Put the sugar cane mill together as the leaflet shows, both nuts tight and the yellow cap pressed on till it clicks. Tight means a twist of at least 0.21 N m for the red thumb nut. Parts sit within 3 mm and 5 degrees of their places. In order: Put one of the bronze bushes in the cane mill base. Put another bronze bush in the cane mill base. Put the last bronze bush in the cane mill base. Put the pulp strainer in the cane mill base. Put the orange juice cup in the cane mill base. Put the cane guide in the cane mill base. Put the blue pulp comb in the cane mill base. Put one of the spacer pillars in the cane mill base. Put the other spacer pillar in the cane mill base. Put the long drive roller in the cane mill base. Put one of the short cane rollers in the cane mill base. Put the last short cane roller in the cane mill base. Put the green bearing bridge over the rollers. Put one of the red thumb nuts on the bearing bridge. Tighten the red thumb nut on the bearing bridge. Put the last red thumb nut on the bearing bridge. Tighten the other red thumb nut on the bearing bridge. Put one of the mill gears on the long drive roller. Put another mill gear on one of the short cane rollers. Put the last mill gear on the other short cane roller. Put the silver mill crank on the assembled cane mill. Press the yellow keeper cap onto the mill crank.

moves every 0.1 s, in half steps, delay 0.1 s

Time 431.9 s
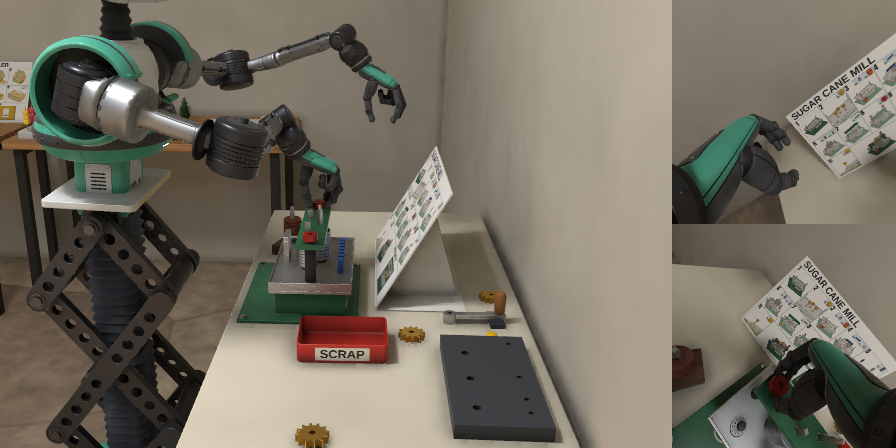C519 R490628662500600500594500535027t509519624i525560626m504561626r490543556l478542551e455574567 L529589717500600500400500506038t516480624i524427626m506427625r490460566l478460559e431565753

Rt504498500i499514499m501512499l501497504
Rt504502501i499507500m501507500r500499506l501499505
Rt502505501m501502500r500500504
Rm501500500r500500503l501500503
Rt501503500r500500502l501499502
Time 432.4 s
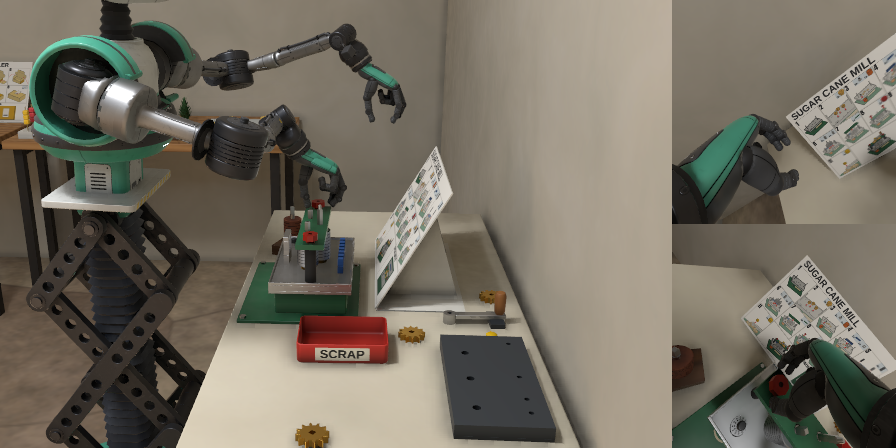C519 R490628662500600500594500535042t514517625i524574626m505574625r490541562l478539556e455574567 L529589717500600500400500506038t516480624i524427626m506427625r490460566l478460559e431565753

Rr500500502l500500502
Rl500500502
Rr500499501
R500500500500492500500t501502500r500499501
R499500502500456500500t501502499
R500498503500430500500e498480462
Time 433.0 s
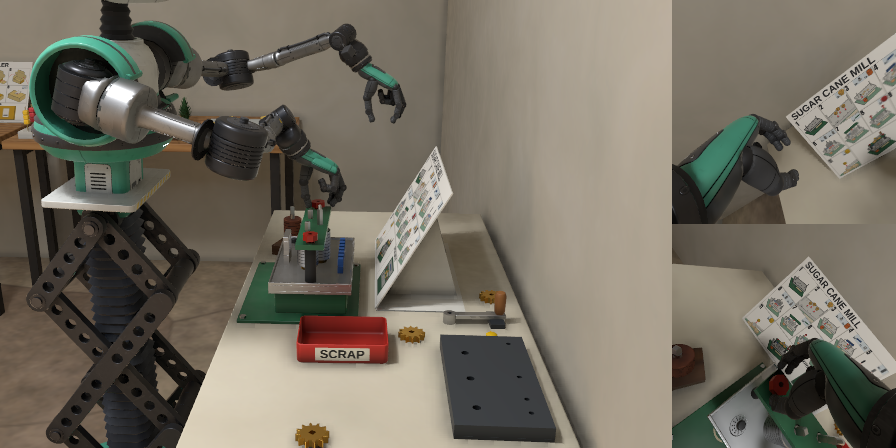C519 R490628662500600500592500538040t515519625i524574626m506574625r490540565l478539560e455574567 L529589717500600500400500506038t516480624i524427626m506427625r490460566l478460559e431565753

R502498501500444500500t501502499
hold
Rt500503500
hold
Rt499501500i500498500
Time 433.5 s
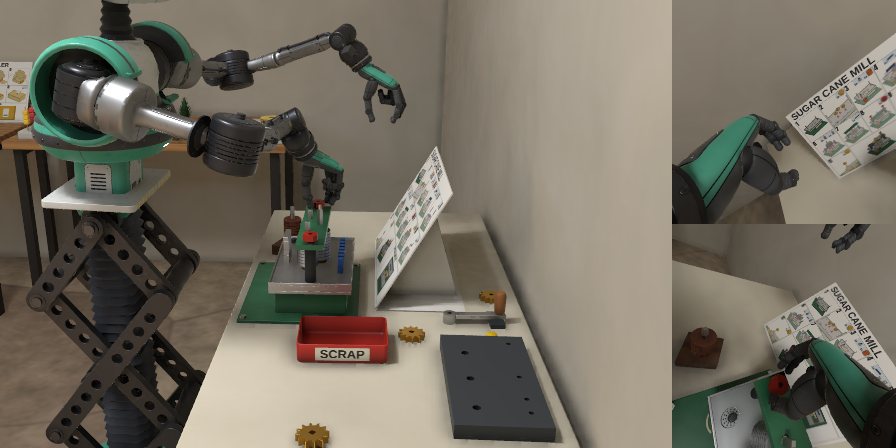C519 R490628662500600500576500565039t516519624i524574626m506574625r490540566l478539560e455571562 L529589717500600500400500506038t516480624i524427626m506427625r490460566l478460559e431565753

Rt499500500i500494500m500495500
Rt499499500
Ri500494500m500495500
Ri500494500m500495500
Ri500494500m500495500
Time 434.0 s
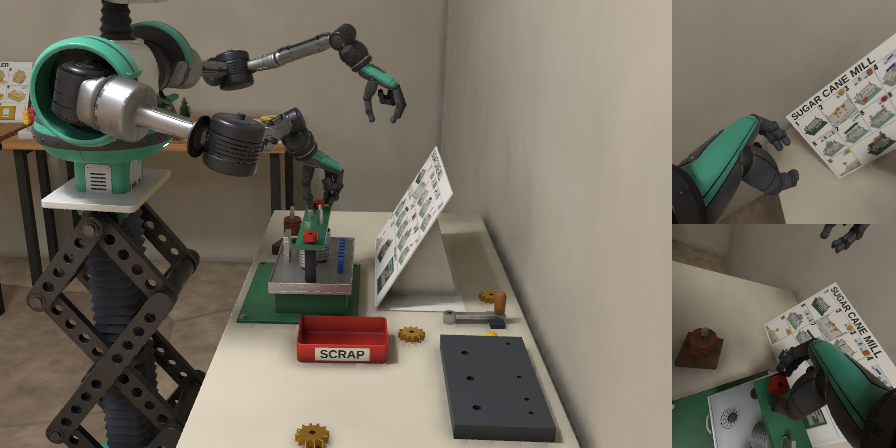C519 R490628662500600500576500565035t515518624i524567626m506569625r490540566l478539560e455571562 L529589717500600500400500506038t516480624i524427626m506427625r490460566l478460559e431565753

Ri500494500m500495500
Ri500493500m500495500
Ri500494500m500495500
Rm500495500
Ri500499499m500495500
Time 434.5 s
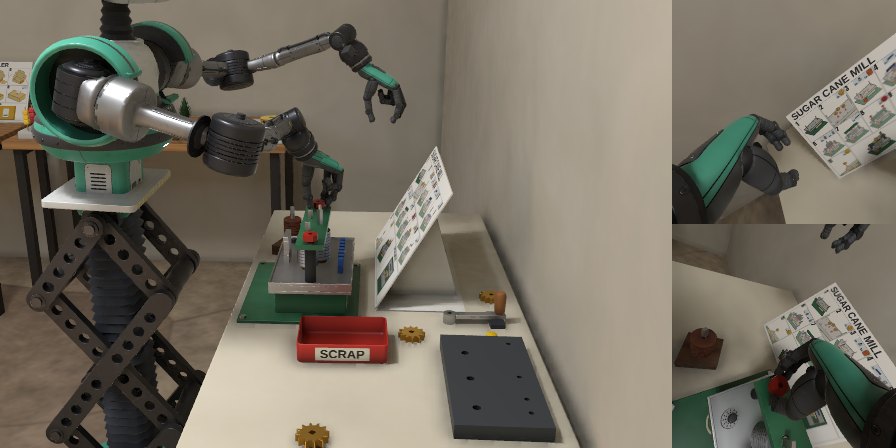C519 R490628662500600500576500565027t515518624i524559627m506560625r490540566l478539560e455571562 L529589717500600500400500506038t516480624i524427626m506427625r490460566l478460559e431565753

Rm500495500
Rt500504500i499495499m500499500
Rt501515498i498490497m500495497r500500499l500500498
Rt502526494i497485495m499490494r500500497l501500497
Rt503531491i497483493m499487492
Rm499487493r500500497l501501497
Rt503530491i496481493m500487494r500500497
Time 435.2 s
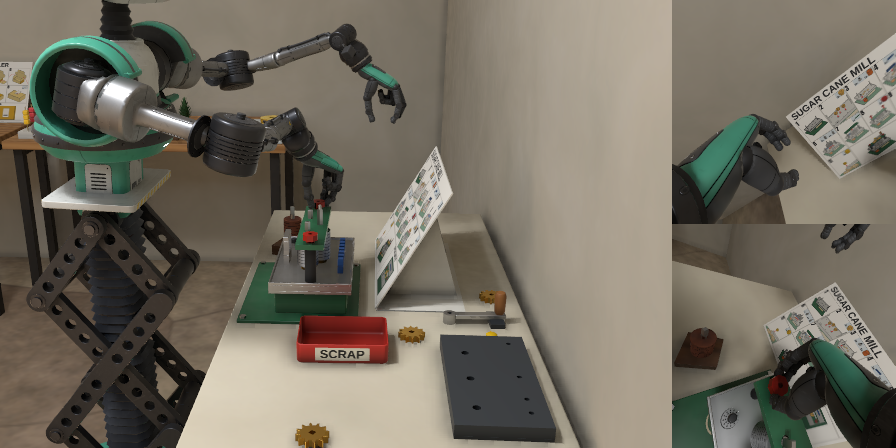C519 R490628662500600500576500565022t515521624i525558626m506557625r490540563l479539557e455571562 L529589717500600500400500506038t516480624i524427626m506427625r490460566l478460559e431565753

Rl501501498
Rm499487494r500500497l500500498
hold
Rr500501497l500500498
hold
R498500499500518500500
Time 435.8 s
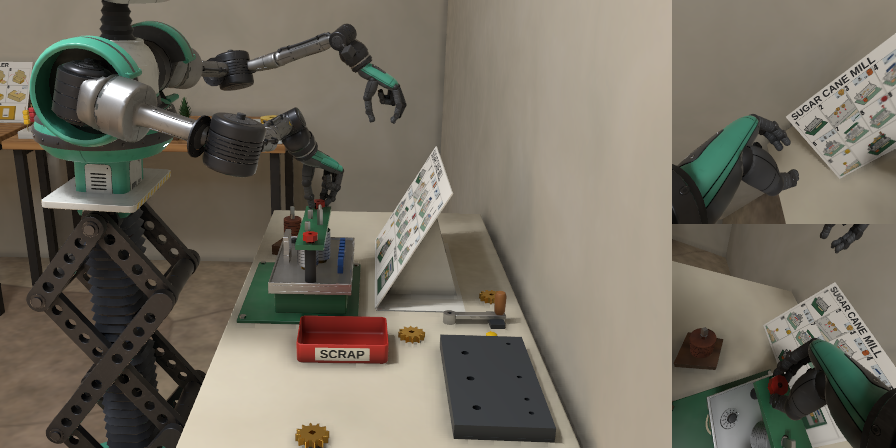C519 R490628662500600500576500565021t515521624i525558627m506557625r490540559l479540553e455571562 L529589717500600500400500506038t516480624i524427626m506427625r490460566l478460559e431565753

R500500497500550500500r500501498l500501498
R500500497500554500500
R500500497500534500500
Rt510530491m500486493r499501499l500501499
hold
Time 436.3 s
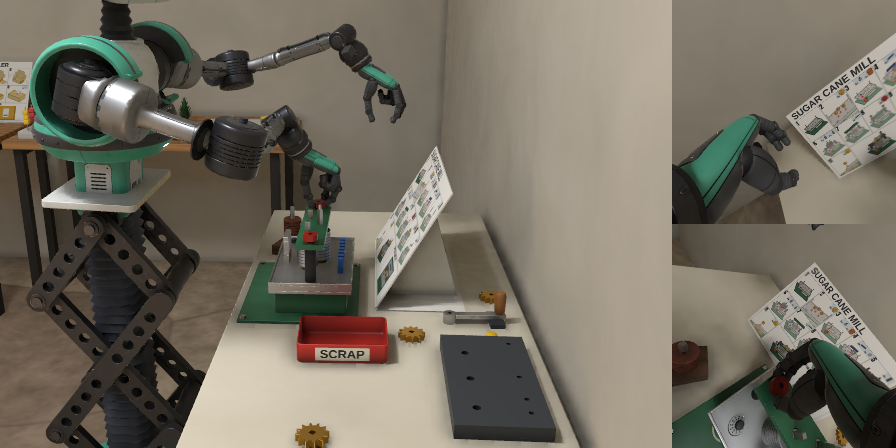C519 R490628662500600501591500542021t509521624i525556626m506558625r490542556l478541551e455574566 L529589717500600500400500506038t516480624i524427626m506427625r490460566l478460559e431565753

Rt513530491l500501500
Rt509521495i496488495m498489495
Rt502506499i499496499m499497499
Rt499500500i500501500m499500500l500499500
Rt499499500i500501500m500501500
Rt500498500i500502500m500502500
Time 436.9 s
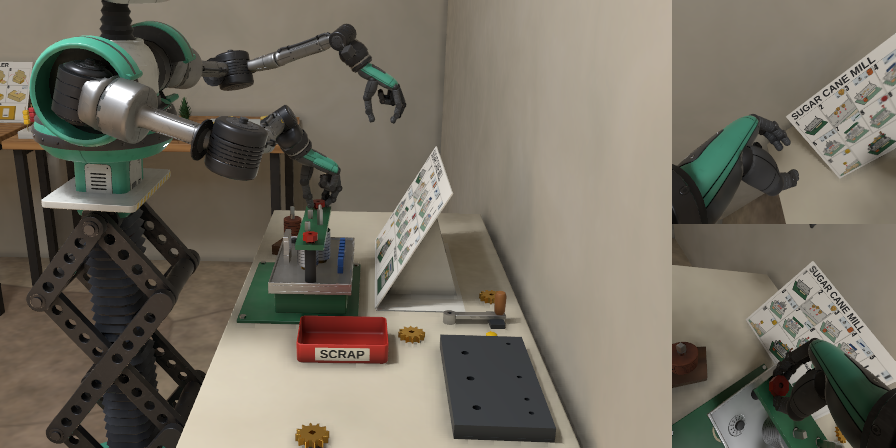C519 R490628662500600501591500541024t509520624i526558627m507560626r489542556l478542551e455574566 L529589717500600500400500506038t516480624i524427626m506427625r490460566l478460559e431565753

Rt500498500i499502500m500502500
Rt502496500i500509500m500508500r500499502l501500501
Rt504494500i498516498m500513499r501499504l501499503
Rt505497500i498515498r501498507l501499506
Rt504501500i499508499l500500504
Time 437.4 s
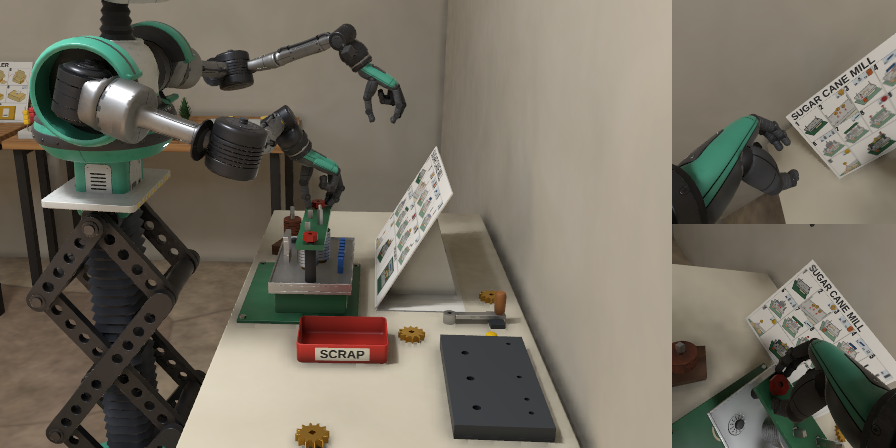C519 R490628662499600500592500540040t511515624i525570626m507570625r490541558l478540553e455574566 L529589717500600500400500507038t516480624i524427626m506427625r490460566l478460559e431565753

Rt503505500i500501500m499502500l500500502
Rm499500500r500500502l500500502
Rr500500502
Rt501502500
Rr500500502l501500501
Rt501503500l501499502
R499498502500492500500
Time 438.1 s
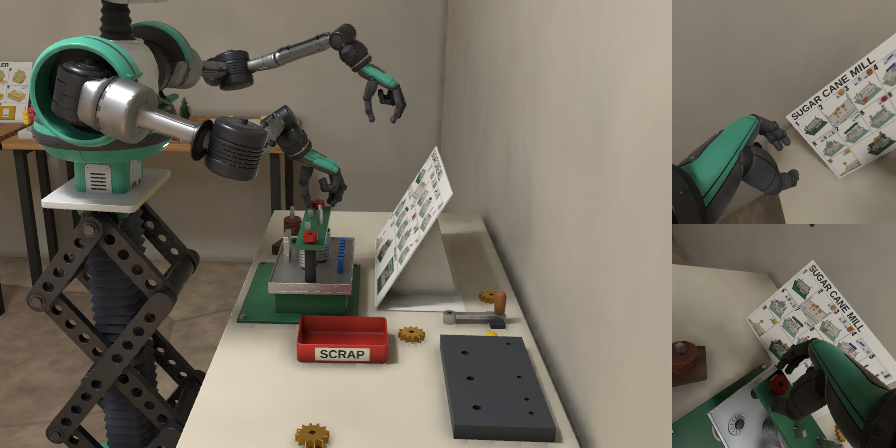C519 R490628662500600500591500540040t515518624i524574625m506574625r490540565l478540558e455574566 L529589717500600500400500506038t516480624i524427626m506427625r490460566l478460559e431565753

R500500503500464500500e500486482
R500500503500442500500
R502498501501456498500
R501498498501480498500t499503500
R500500500
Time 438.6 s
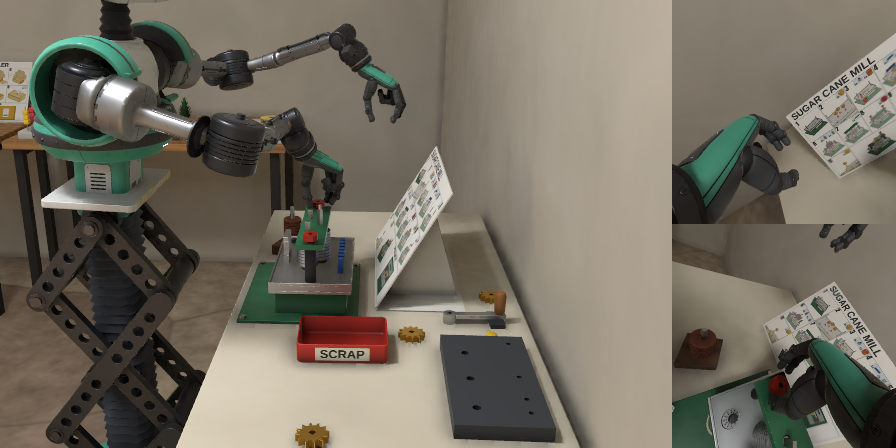C519 R490628662500600500576500565040t516519624i524574625m506574625r490540566l479539559e455572562 L529589717500600500400500506038t516480624i524427626m506427625r490460566l478460559e431565753

Rt499504500
Rt499503500
Rt499501500i500496500m500496500
hold
Rt500500499i500496500m500496500
Rt500500499i500496500m500496500
Rt500501500i500496500m500496500
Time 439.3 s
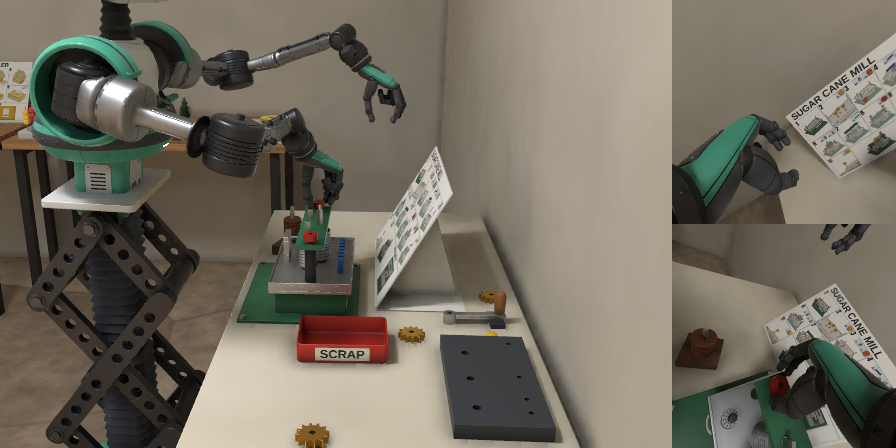C519 R490628662500600500576500565036t515519624i524569625m506570625r490540566l479539559e455572562 L529589717500600500400500506038t516480624i524427626m506427625r490460566l478460559e431565753

Rt500500501i500496500m500496500
Ri500496500m500496500
Ri500496500m500496500
Ri500496500m500496500
Rt500500499i500495500m500496500
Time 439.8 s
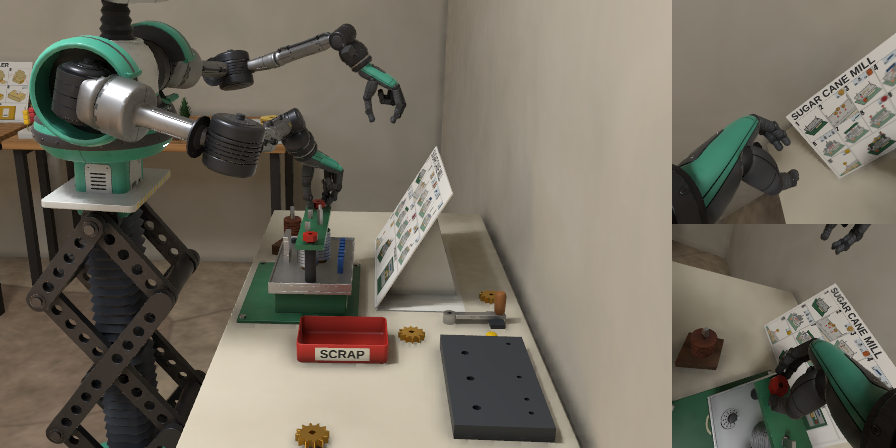C519 R490628662500600500576500565030t515518625i524563625m506564625r490540566l479539559e455572562 L529589717500600500400500506038t516480624i524427626m506427625r490460566l478460559e431565753

Ri500495500m500496500
Ri499495500m500496500
Ri499500500m500495500
Rt500503500i499499500m501500500
Rt501514498i499494498m500496498r500500499l500500499
Rt502524495i498488496m499492495r500500497l500500497
Rt502522495l501500497
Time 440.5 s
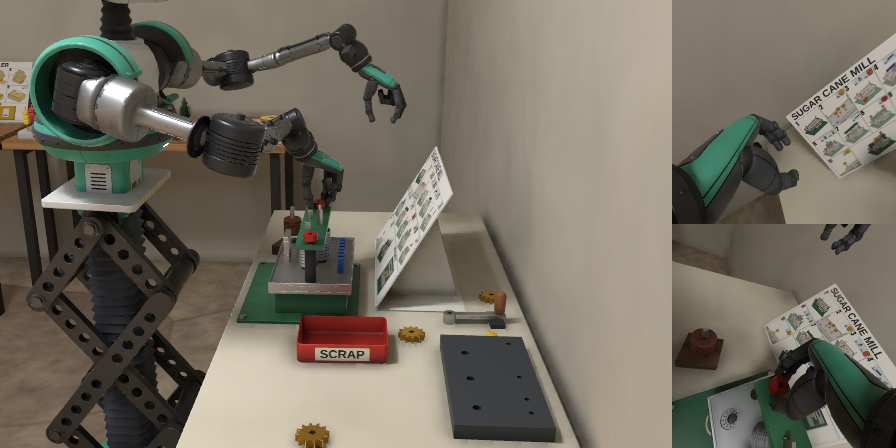C519 R490628662500600500576500565024t515520624i524559626m507559625r490540565l479539559e455572562 L529589717500600500400500506038t516480624i524427626m506427625r490460566l478460559e431565753

Ri498487496m499490496r500500497
Rt502521495r500500497l501501498
Rl500500498
Rr500500497l500500498
Rr499500497l500500498
hold
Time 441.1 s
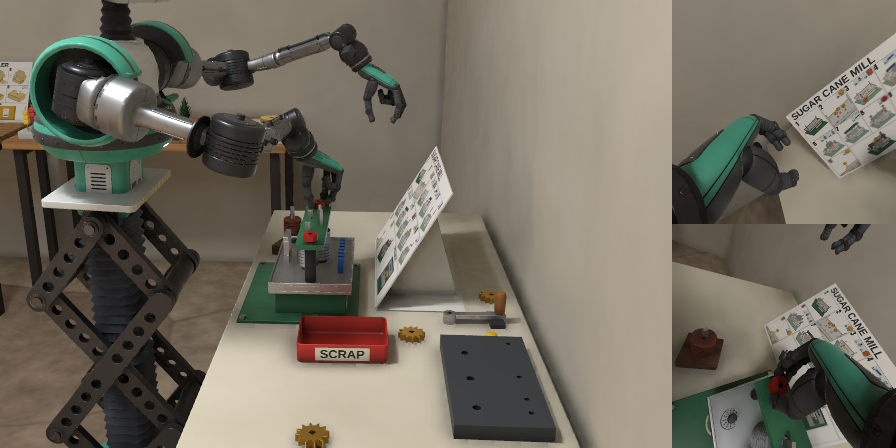C519 R490628662500600500576500565022t515520624i524558626m506558625r491540560l479539554e455572562 L529589717500600500400500506038t516480624i524427626m506427625r490460566l478460559e431565753

Rr500501498l500501498
R498500499499520502500
R500500497499552502500
R500500497500558500500r499501499l500501499
R500500497500536500500t505524494i497487495m500490495
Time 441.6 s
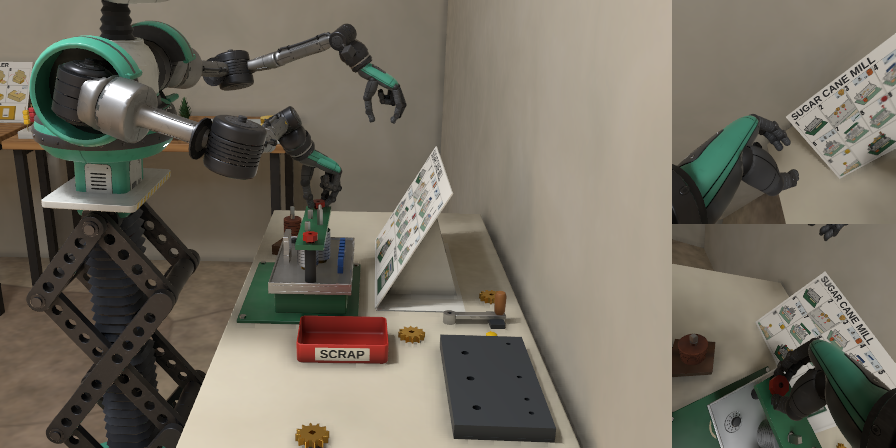C519 R490628662499600500588500548022t511521624i524558626m506558625r491541558l479540552e455573564 L529589717500600500400500506038t516480624i524427626m506427625r490460566l478460559e431565753

Rt509527493i497487494m500487494r499501499l500501499
Rt511529492i496486494m500485493r500501499
Rt512529492
Rt508521495i497490496m499490495
Rt502506499i500497499m499497499
Rt500499500i501500500m499500500
Ri501501500m499501500r500499500
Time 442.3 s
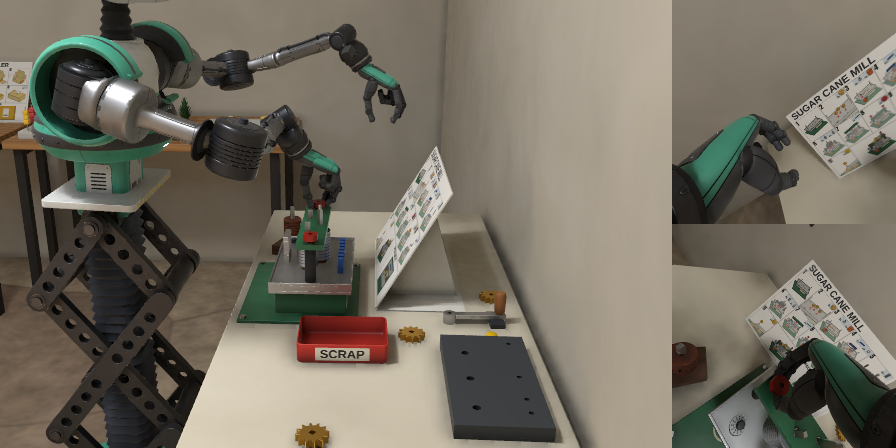C519 R490628662499600501592500540023t509521624i525558626m507560626r490542556l478542551e455574566 L529589717500600500400500506038t516480624i524427626m506427625r490460566l478460559e431565753

Rt500498500i500502500m499502500
Rt500498500i500502500m500502500
R500498500t501494500i500508500m500508500r500500502l500499501
Rt504494500i500515499m500512499r500501504l500499504
Rt505498500i499513499r500499505l500499503
Rt504502501i499507500m500506500r500499503l501499505
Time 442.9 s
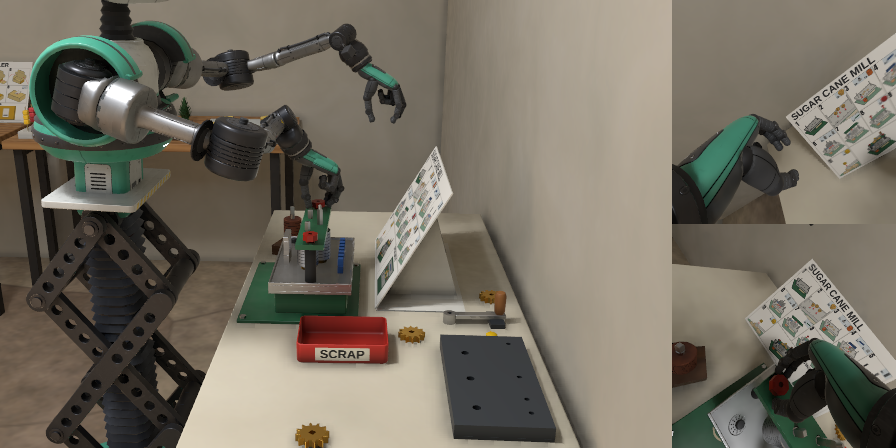C519 R490628662499600500592501539037t510515624i525567626m507568626r490541558l478541552e455574566 L529589717500600500400500507038t516480624i524427626m506427625r490460566l478460559e431565753

Rt502505500r500500502l500500503
Rt501505500r500500502l500500503
Rl500500502
Rt501502500r500500502
Rt501502500r500500502
Rr500500502l501500501
R500500500500492500500t501503500r500500502
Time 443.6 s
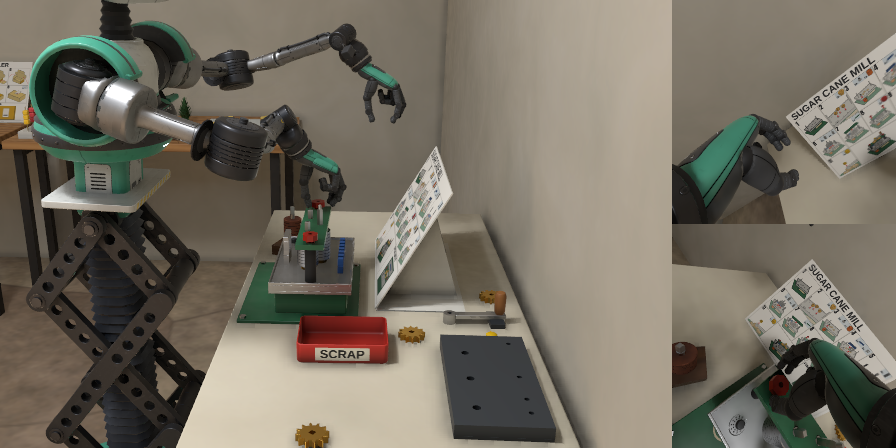C519 R490628662499600500592500540040t514518624i524574626m507574625r490541564l478540558e455574566 L529589717500600500400500506038t516480624i524427626m506427625r490460566l478460559e431565753

R499500502500464500500l500499501e499484479
R500500503501440498500l500499501
R502498501501452498500t501503500
hold
hold
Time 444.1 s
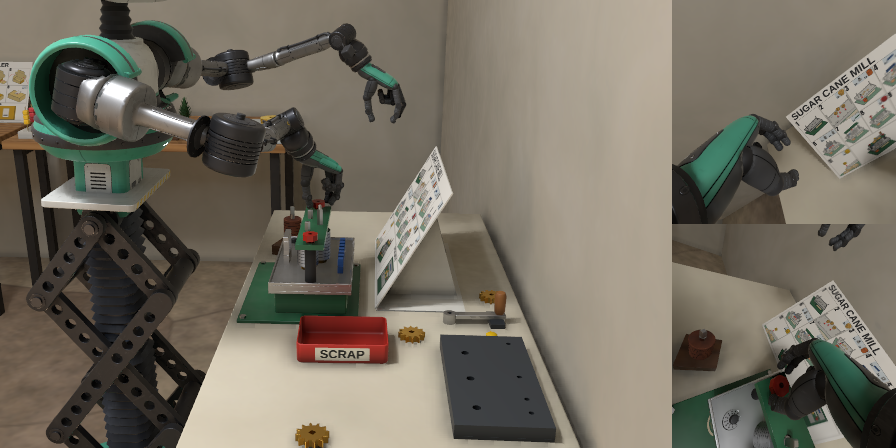C519 R490628662500600500577500564040t516519624i524574626m507574625r490541566l479539560e455572562 L529589717500600500400500506038t516480624i524427626m506427625r490460566l478460559e431565753

hold
Ri500498500m500499500
Rt499501500i500494500m500495500
Rm500495500
Ri500494500m500495500
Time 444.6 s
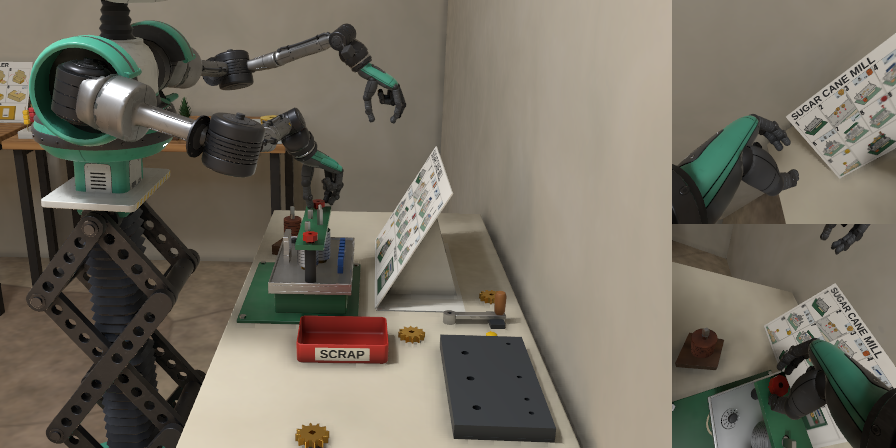C519 R490628662500600500576500565037t516519625i524570626m507571626r490541566l479539560e455572562 L529589717500600500400500506038t516480624i524427626m506427625r490460566l478460559e431565753

Ri500494500m500494500
Ri500494500m500495500
Ri500494500m500494500
Ri500494500m500494500
Ri500494500m500494500
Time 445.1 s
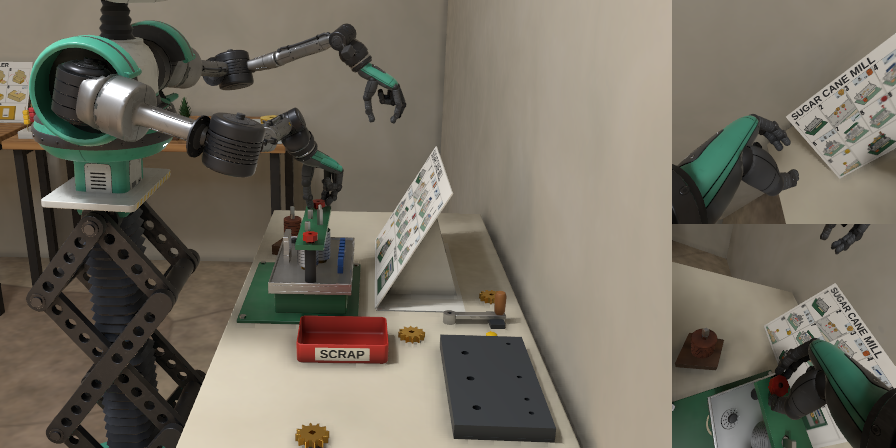C519 R490628662500600500576500565028t516519625i524561626m507563626r490541566l479539560e455572562 L529589717500600500400500506038t516480624i524427626m506427625r490460566l478460559e431565753

Rm500494500
Rt499505499i499497499m500499499
Rt500516497i498493497m499495497r500500499l500500498
Rt501527493i497488495m499491494r500500497l501500497
Rt503532491i497485494m499487494
Rr500500497l501501497
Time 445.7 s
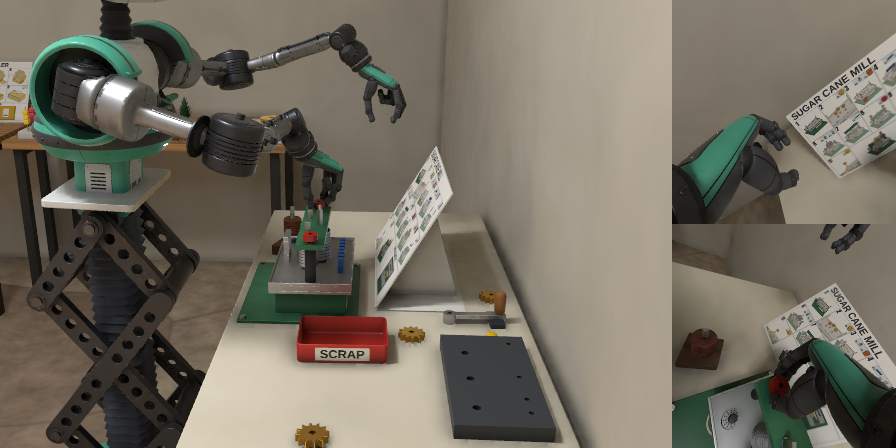C519 R490628662500600500576500565023t515521624i524559626m506559625r490541564l479539558e455572562 L529589717500600500400500506038t516480624i524427626m506427625r490460566l478460559e431565753

Rt503531491i497484494r500500497
Rl500500498
Rr500500497l500500498
hold
Rr500501497l500501498
hold
R501500498500520500500
